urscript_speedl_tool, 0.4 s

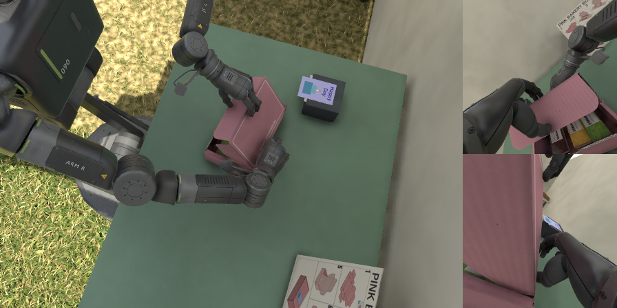R 149 1095 380, 11 95 30, 48 -32 82, 34, tips 15 22 124, 24 72 126, 7 71 125, -10 41 66, -22 39 59. L 61 956 467, 29 95 -14, -85 32 42, 56, tips 14 -6 124, 23 -77 125, 6 -78 125, -9 -40 65, -22 -39 59. Base. Camera 1153, 3 94 33, 100 -3 0

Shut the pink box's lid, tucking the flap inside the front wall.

speedl(in_tool([0.000, 0.000, 0.000, 0.00, 0.00, 0.00]), a=5) # right
rq_move(165) # right
set_thumb([0.000, 0.000, 0.000]) # right
set_index([0.000, 0.000, 0.000]) # right
set_middle([0.000, 0.000, 0.000]) # right
set_ring([0.000, 0.000, 0.000]) # right
set_little([0.000, 0.000, 0.000]) # right
speedl(in_tool([0.000, 0.035, 0.040, -0.32, 0.00, 0.01]), a=5) # left
rq_move(159) # left
set_thumb([0.003, -0.042, -0.004]) # left
set_index([0.000, 0.019, -0.002]) # left
set_middle([0.000, 0.017, -0.005]) # left
set_ring([-0.002, -0.002, -0.005]) # left
set_little([0.000, 0.000, -0.005]) # left
set_base([0.000, 0.000, 0.000])
